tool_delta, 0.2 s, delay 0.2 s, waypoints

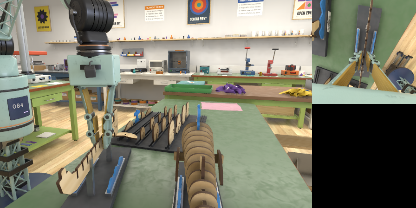R -160 234 573, 1 100 1, -100 1 4, 16. Camera 363, 0 22 98, 100 0 0

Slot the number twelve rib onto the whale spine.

R499500473500500500500
